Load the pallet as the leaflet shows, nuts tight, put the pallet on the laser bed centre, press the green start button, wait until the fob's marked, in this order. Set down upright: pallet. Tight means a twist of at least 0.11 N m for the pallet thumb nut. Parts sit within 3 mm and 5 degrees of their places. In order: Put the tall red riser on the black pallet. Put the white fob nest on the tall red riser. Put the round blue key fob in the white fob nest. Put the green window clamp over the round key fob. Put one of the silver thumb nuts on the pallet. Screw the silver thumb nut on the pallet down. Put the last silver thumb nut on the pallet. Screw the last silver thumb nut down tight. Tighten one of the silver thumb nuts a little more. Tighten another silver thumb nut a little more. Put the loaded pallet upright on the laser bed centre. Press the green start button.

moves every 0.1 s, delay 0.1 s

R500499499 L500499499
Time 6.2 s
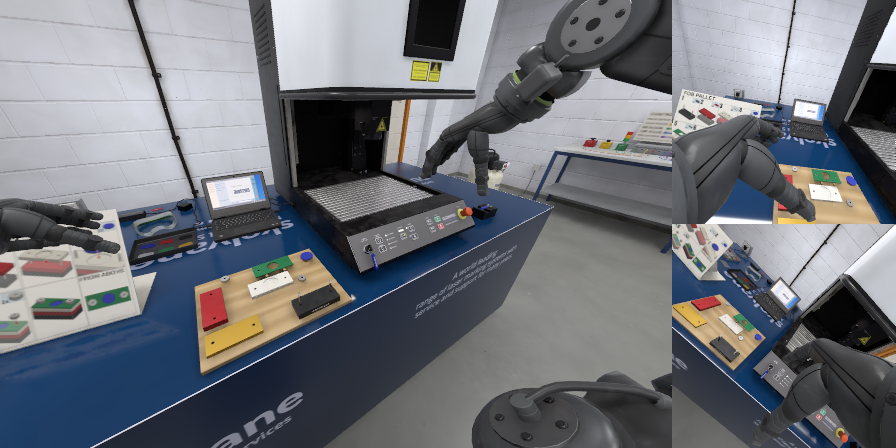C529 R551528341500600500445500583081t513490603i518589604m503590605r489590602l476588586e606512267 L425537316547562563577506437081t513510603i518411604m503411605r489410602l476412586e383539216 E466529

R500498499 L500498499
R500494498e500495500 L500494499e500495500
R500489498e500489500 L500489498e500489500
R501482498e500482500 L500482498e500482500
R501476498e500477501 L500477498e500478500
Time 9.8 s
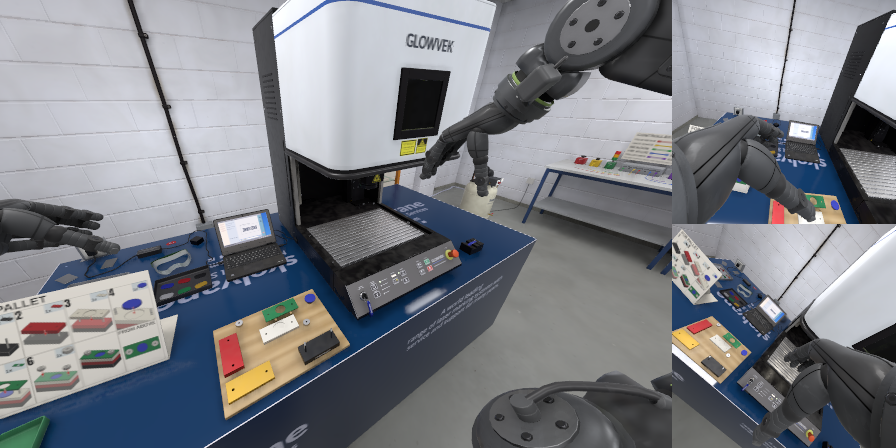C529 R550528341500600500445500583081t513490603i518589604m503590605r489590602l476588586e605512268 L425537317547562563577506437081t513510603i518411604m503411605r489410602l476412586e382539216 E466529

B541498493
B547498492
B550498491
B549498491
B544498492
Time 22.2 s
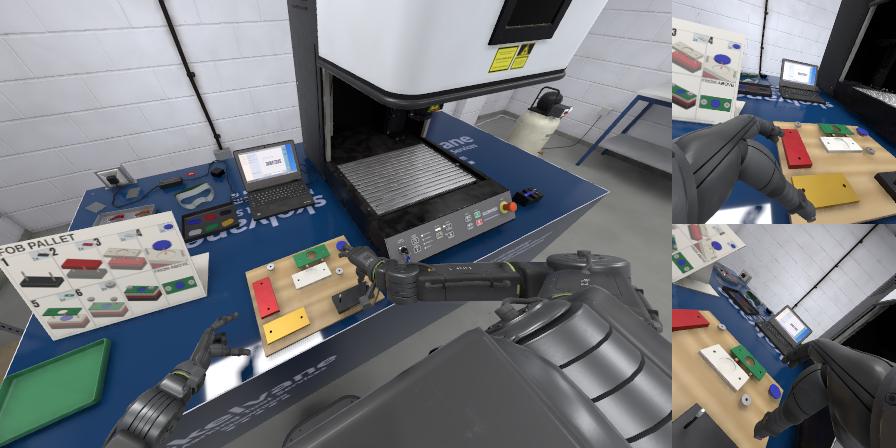C547 R514637339483594529443467575078t513494604i520583605m505585605r491534555l482533550e607584298 L443648299566561544556500417081t513511603i520411604m505411605r491466556l482468550e407608189 E474547

R488503499498477495500t500502500i500499500m500498500l501500500
R488503499498477495500t500507501i500496501m500496500
R487503499498477494500t500496499i500502500m500500499l500500501
R487504499498477494500m500501500
R487504499498477494500i500503499
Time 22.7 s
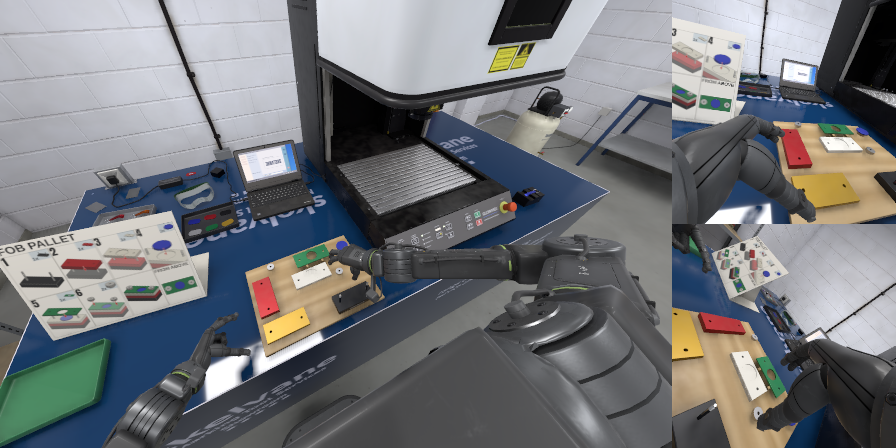C547 R508639339483597520418475551069t513499605i520581606m505581605r491534555l482533550e606580303 L443648299565561544556500417081t513511603i520411604m505411605r491466556l482468550e407608189 E474547

R487503499497478495500
R487503499497478495500
R487503499498477494500
R487503499498477494500
R487503498498477494500
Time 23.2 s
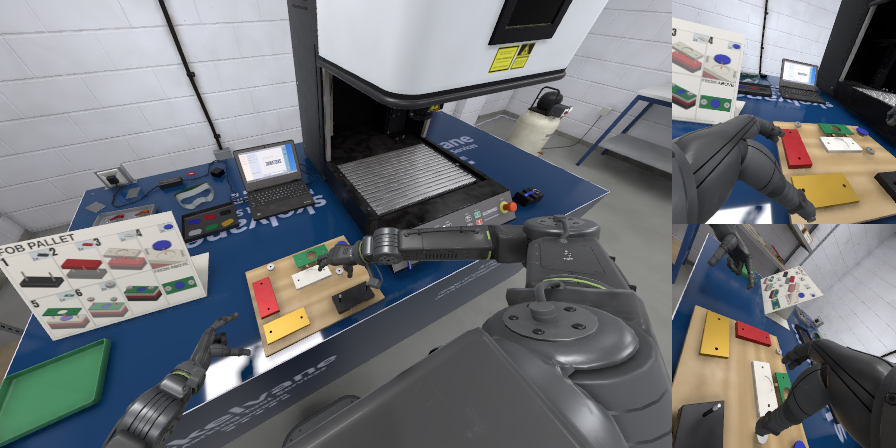C547 R503641339487598511403485520074t513496605i520583605m505583605r491534555l482533550e600577312 L443648298565561544556500417081t513511603i520411604m505411605r491466556l482468550e407608189 E474547

R487504498498478494500
R487504498498477494500
R487504498498477494500
R487503498497477494500
R486503499498477494500
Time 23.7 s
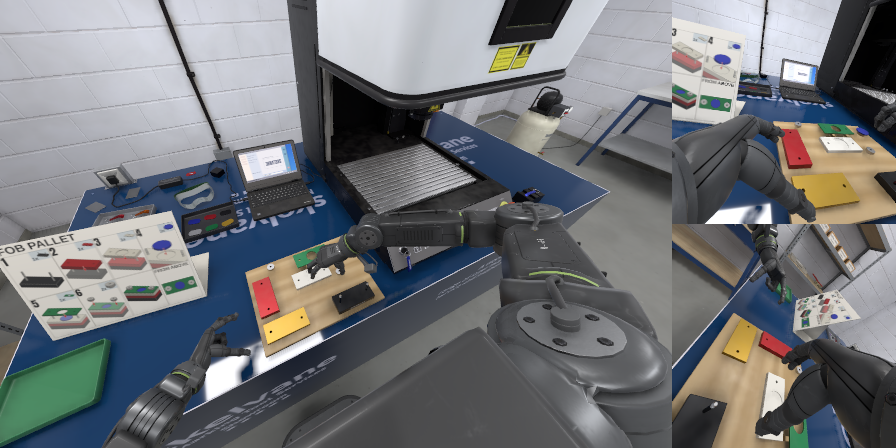C547 R497643338493600504401494485074t513496605i520583605m505583605r491534555l482533550e590577320 L443648298565561544556500417081t513511603i520411604m505411605r491466556l482468550e407608189 E474547

R486504499498478495500
R484505498498480495500e468505514
R477508497499487497500
R468511497500494498500
R456516496
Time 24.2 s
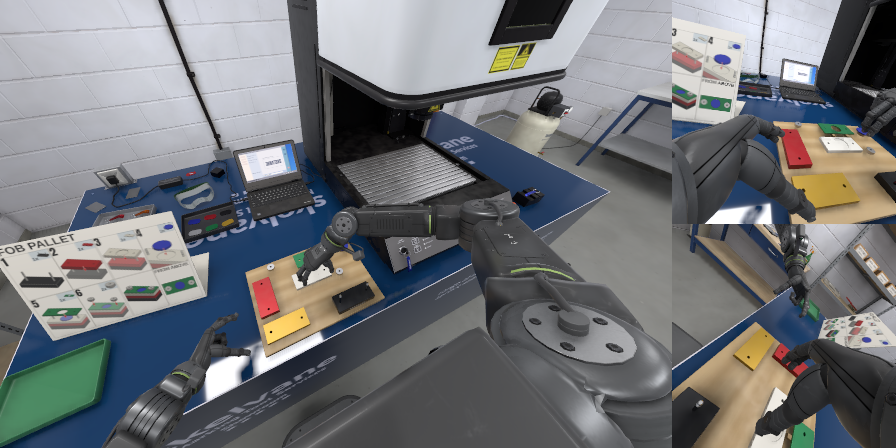C547 R489646338500600500409500458074t513496605i520583605m505583605r491534555l482533550e577580326 L443648298565561544556500417081t513511603i520411604m505411605r491466556l482468550e407608189 E474547

R446520496
R440522495
R438523495
R438523494e435515494
R440522495
